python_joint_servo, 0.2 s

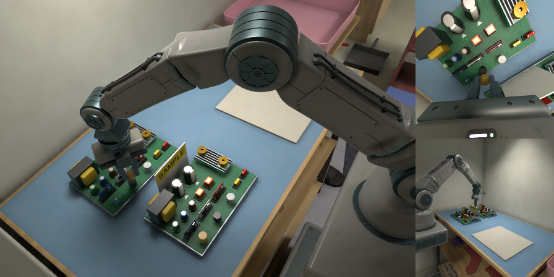R joints -24 47 -5 79 4 55 51, 629 218 85, 0 -1 -100, -54 -84 1, 20. Torso joints 458. Base. Camera 164 503 774, 39 -52 -76, -84 -54 -6
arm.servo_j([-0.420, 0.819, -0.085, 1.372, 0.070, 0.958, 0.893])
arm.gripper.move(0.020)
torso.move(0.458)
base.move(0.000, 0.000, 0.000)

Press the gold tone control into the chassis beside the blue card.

arm.servo_j([-0.472, 0.890, -0.081, 1.261, 0.080, 0.990, 0.956])
arm.gripper.move(0.000)
